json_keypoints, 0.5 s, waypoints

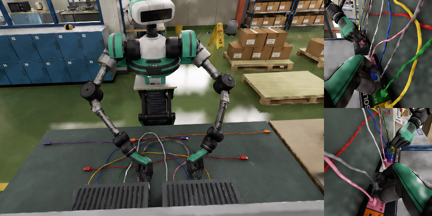R 612 -54 45, 70 2 -72, -1 100 1, 4, tips 15 34 124, 15 61 125, 7 45 62, -10 43 55, -22 42 51. L 610 180 46, 71 0 -71, 3 100 3, 4, tips 16 -34 124, 15 -61 126, 7 -46 62, -10 -43 56, -22 -42 51. Base. Camera 1079 38 795, -81 0 -59, 2 100 -3
{"right": {"points": [528.5, -55.6, 130.9, 612.3, -65.4, 44.7, 612.1, -41.6, 45.1], "thumb": [15.1, 34.2, 124.1], "index": [15.4, 61.0, 125.4], "middle": [6.9, 45.1, 61.8], "ring": [-10.3, 43.5, 55.3], "little": [-21.9, 41.8, 50.8]}, "left": {"points": [524.6, 180.1, 130.3, 610.0, 191.8, 46.0, 609.3, 168.1, 45.3], "thumb": [16.3, -34.4, 124.3], "index": [15.4, -60.8, 125.7], "middle": [6.9, -45.6, 61.9], "ring": [-10.5, -43.2, 55.7], "little": [-21.9, -41.8, 50.9]}, "base": [0.0, 0.0, 0.000]}

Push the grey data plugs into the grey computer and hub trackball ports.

{"right": {"points": [539.8, -56.1, 130.2, 623.6, -63.7, 44.0, 623.3, -43.4, 44.3], "thumb": [17.2, 48.5, 119.3], "index": [18.0, 47.0, 120.6], "middle": [6.8, 45.2, 62.2], "ring": [-10.5, 43.4, 55.2], "little": [-21.1, 41.0, 51.7]}, "left": {"points": [536.0, 180.4, 129.8, 621.4, 190.1, 45.4, 620.8, 170.2, 44.9], "thumb": [17.5, -49.8, 119.2], "index": [17.5, -45.2, 120.7], "middle": [6.9, -45.2, 62.4], "ring": [-10.6, -42.8, 55.8], "little": [-21.4, -41.8, 50.9]}, "base": [-0.1, 0.0, 0.000]}
